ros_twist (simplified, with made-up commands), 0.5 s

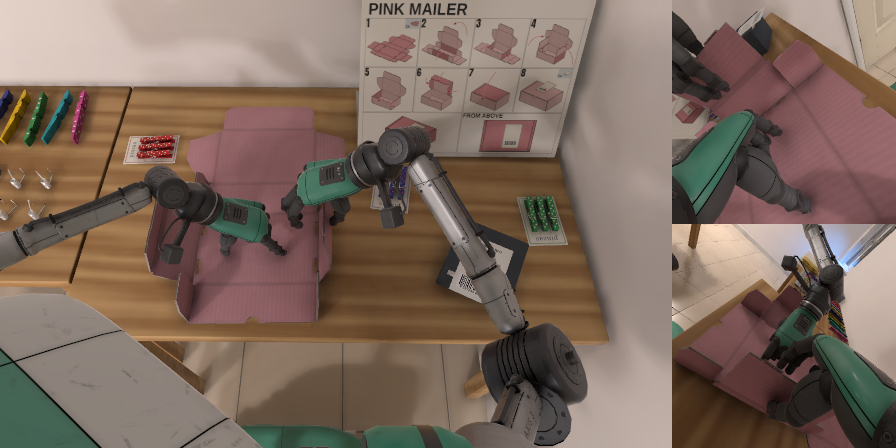R 493 -104 112, 1 14 -99, -2 99 14, 43, tips 14 16 124, 24 74 125, 6 75 125, -10 40 66, -21 39 59. L 481 13 14, 2 0 -100, 2 100 0, 64, tips 16 8 124, 14 -98 126, 6 -44 64, -10 -41 57, -21 -40 52. Base. Camera 110 -143 781, 49 0 -87, 0 -100 0

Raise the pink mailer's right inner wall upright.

right_twist: {linear: {x: -0.003, y: 0.011, z: 0.056}, angular: {x: -0.01, y: 0.00, z: 0.01}}
right_gripper: {position: 0.034}
right_thumb: {thumb_x: 0.001, thumb_y: 0.005, thumb_z: -0.001}
right_index: {index_x: 0.000, index_y: 0.000, index_z: 0.000}
right_middle: {middle_x: 0.000, middle_y: 0.000, middle_z: 0.000}
right_ring: {ring_x: 0.000, ring_y: 0.000, ring_z: 0.000}
right_little: {little_x: 0.000, little_y: 0.000, little_z: 0.000}
left_twist: {linear: {x: 0.000, y: 0.000, z: 0.000}, angular: {x: 0.00, y: 0.00, z: 0.00}}
left_gripper: {position: 0.050}
left_thumb: {thumb_x: 0.000, thumb_y: 0.000, thumb_z: 0.000}
left_index: {index_x: 0.000, index_y: 0.000, index_z: 0.000}
left_middle: {middle_x: 0.000, middle_y: -0.002, middle_z: -0.001}
left_ring: {ring_x: -0.001, ring_y: -0.001, ring_z: -0.002}
left_little: {little_x: -0.001, little_y: -0.002, little_z: -0.002}
cmd_vel: {linear: {x: 0.000, y: 0.000}, angular: {z: 0.000}}
